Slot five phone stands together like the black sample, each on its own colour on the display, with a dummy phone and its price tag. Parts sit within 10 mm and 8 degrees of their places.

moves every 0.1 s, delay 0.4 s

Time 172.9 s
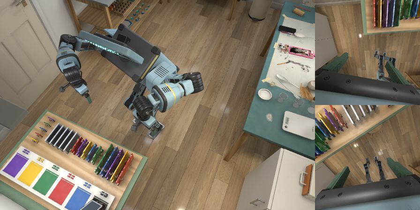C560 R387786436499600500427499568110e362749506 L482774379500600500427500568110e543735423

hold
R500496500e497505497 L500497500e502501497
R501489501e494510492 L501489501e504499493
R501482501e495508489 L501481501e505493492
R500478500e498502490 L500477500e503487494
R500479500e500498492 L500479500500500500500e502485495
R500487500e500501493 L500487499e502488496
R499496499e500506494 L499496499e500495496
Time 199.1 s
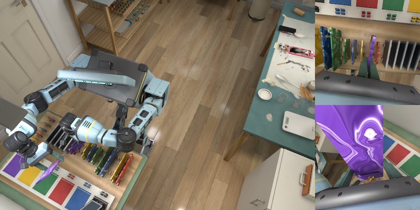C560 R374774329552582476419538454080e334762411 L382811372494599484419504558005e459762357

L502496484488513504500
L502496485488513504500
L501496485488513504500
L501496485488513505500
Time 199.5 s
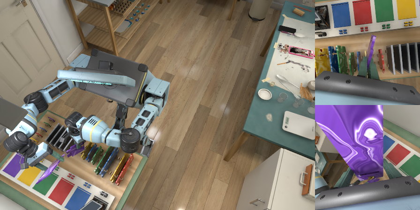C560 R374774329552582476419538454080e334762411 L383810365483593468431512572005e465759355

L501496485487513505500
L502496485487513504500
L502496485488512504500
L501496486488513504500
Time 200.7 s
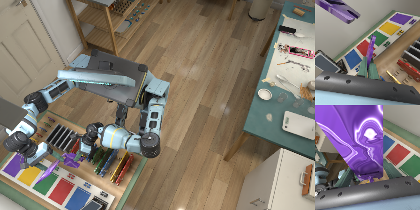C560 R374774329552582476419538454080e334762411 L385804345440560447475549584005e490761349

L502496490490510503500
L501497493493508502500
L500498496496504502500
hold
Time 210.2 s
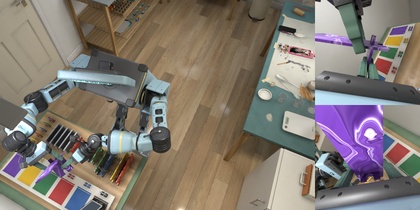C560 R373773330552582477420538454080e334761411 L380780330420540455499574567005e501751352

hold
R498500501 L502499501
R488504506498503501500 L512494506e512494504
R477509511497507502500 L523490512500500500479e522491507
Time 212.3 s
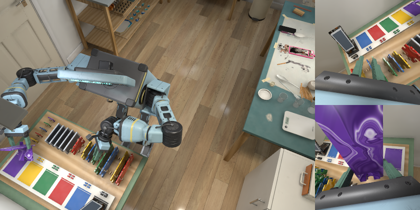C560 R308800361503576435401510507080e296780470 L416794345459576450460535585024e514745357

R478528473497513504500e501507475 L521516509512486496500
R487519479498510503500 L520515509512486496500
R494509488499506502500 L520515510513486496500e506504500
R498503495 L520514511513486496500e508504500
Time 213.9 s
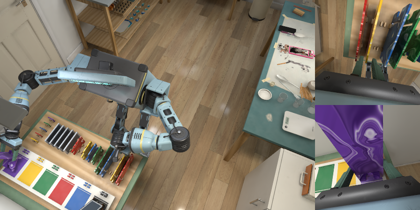C560 R281820355468567433410499543080e296786468 L448824360500600498411501545024e524758355

R501510499503500498500 L499509500
R502520498507500497500 L499520500
R502523497509500496500 L500526500501500500500
R502519497509500496500 L500526500e496509496
R500515498508500497500 L500519500
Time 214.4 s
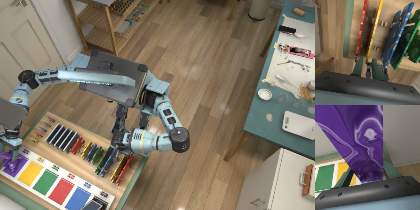C560 R281820355468568434410500543080e296786468 L448825360500600498411501545024e524758355

R499510498507500497500 L500510500500500500476
R499508497507500497500 L500504500
R499507497506500497500
R500505498504500498500
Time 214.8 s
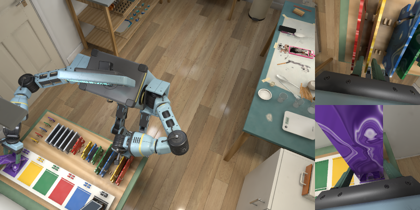C560 R282829354472578443410499543080e297788463 L448836360500600499411500545024e522762353

R500503500502500499517 L500498500
R500501500 L500489500
L500477500
L500464501
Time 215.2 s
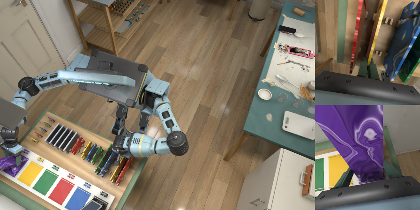C560 R281833352476584451410499543080e298788457 L448838360500600499411500545005e522763353

R500498502 L499456500
R503488507 L494455496501502502500e501480508
R508477512500499501500 L487458491503504504500
R517471510500495504500 L477467485504506507500
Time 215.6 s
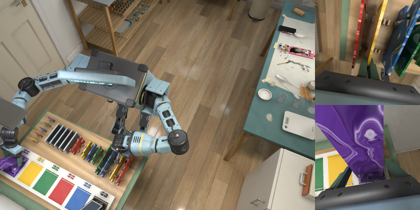C560 R281834352477585452410499543097e299788456 L448831360500600499411500545005e523762353

R525471504500491508500 L469478479505508510500
R530477496500488511500 L464484476506510512500
R530483490499486511500e501492495 L464486476507510512500
R530486488499486511500e502492492 L465486476506509512500
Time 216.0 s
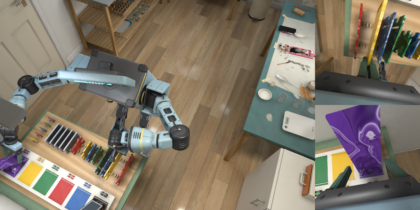C560 R284827356476584452409498542097e298787458 L443812358496600502413495549005e524754356

R531486488499486512500e503493489 L465485476506509512500
R531486489499485512500 L465484477506510512500
R531486488499485512500 L465485477506510512500
R531486488499486512500 L465484477506509511500e466506495
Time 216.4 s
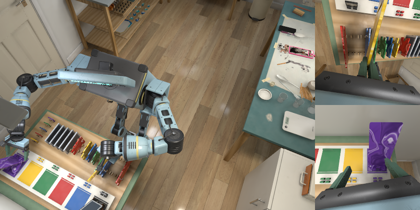C560 R297817354473579446404483524097e297783459 L428805348480597515423476559005e516757353

R531486488499486512500 L466484477506509511500
R531486489499486512500 L470486479505508511500
R531486489499485513500 L474489482505507509500
R532486488499485513500e506490486 L482492488503505506500
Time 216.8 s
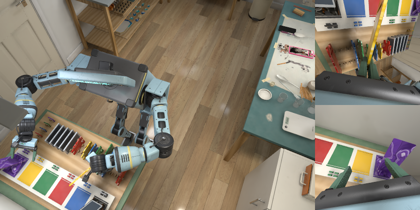C560 R311811348471573438406465503097e299781454 L412798338467590528439457566005e504761349

R532486488499486512500 L491495494501502504500
R533485489500486512500 L497497497
R533485489500485512500
R532486488499485512500
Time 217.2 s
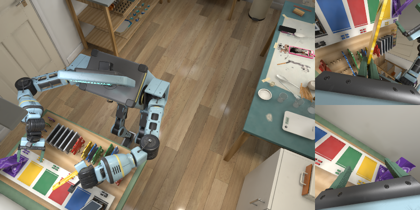C560 R325805343472567431416448484097e301778448 L400792329460582540454444569005e487764348

R532487488499486512500
R532486489499486512500
R532485489499485512500e511487485
R532486489499485512500e513486485
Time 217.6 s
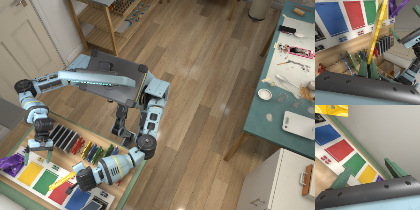C560 R339798338476561425433433467097e305774441 L398791328458581541456442569005e483765349

R533486489499486512500e512488486
R533487489499486512500e514488485 L500501500
R532486489499486512500
R531487490499486511500
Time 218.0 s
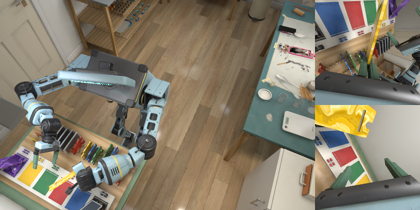C560 R353792333482556419455422456097e309770434 L398791328458581541456442569005e483765349

R527489492499488510500
R519492494499492507500
R511496497500495504500
hold
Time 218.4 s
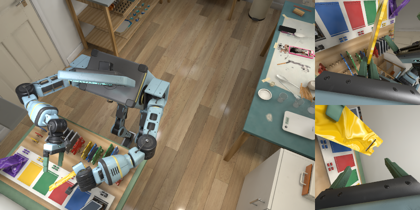C560 R367786328490552415481416450097e315764427 L398791328458581541456442569005e483765349

hold
R500500500
hold
hold
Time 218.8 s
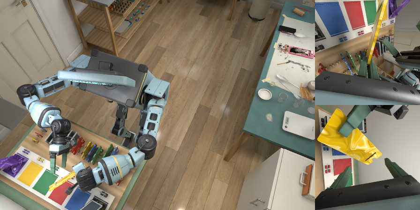C560 R375783326495551414495414449097e319762423 L398791328458581541456442569005e483765349

hold
R501501497500497502500
R502503495499494505500
R503505493499491508500
R504506491499488510500
R504506490499487511500
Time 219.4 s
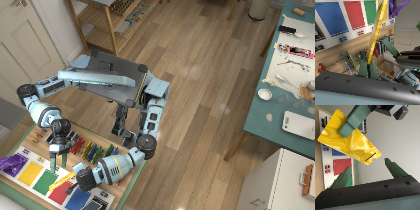C560 R375783326495551414495414449097e320762423 L398791328458581541456442569005e483765349

R504507490499488511500
R505507491499488510500
R505506490500488510500e503497498
R503507489500490509500e504497497
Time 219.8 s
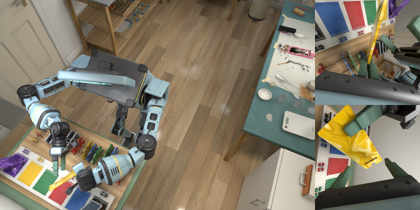C560 R376785322502550413514414451097e320763423 L398791328458581541456442569005e483765349

R503507488499492508500e505500495
R503508487499495504500e505503494
R503507488500498501500
R501505493
